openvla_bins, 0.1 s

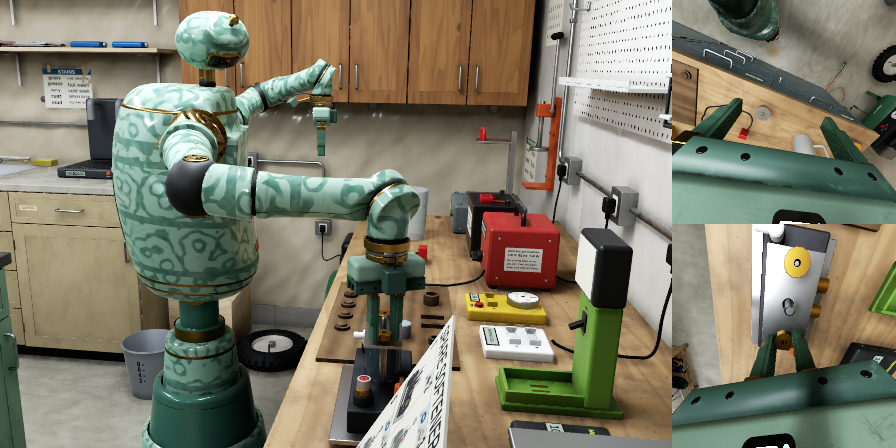R 75 168 977, -1 97 24, 96 -5 27, 23. L -44 -218 1830, -1 97 24, -4 -24 97, 110. Base. Camera 542, 1 -97 -24

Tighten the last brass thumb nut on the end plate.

128 128 128 127 166 138 30 128 128 128 128 128 128 255 128 128 128
